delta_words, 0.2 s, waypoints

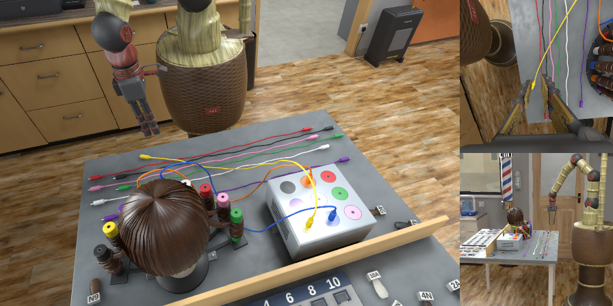R -247 525 597, 6 100 1, 23 0 -97, 22. Base. Camera 674, -2 74 68, 100 2 0

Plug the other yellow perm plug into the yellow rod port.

R left 38 down 27 away 20 tipnear 1 ccw 3 tipleft 4 B500500500
